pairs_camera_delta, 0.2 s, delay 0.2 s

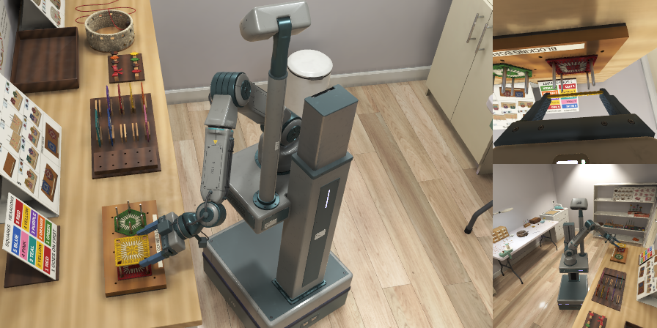R -290 236 1656, -87 44 22, 19 71 -68, 95. Base. Camera 1458, 4 -70 -71

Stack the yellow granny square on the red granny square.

position x=-2 y=+11 z=+11 rotation rx=-0.5 ry=-0.6 rz=+0.0 grip=-10 | base forward=+0 left=+0 turn_left=+0.0
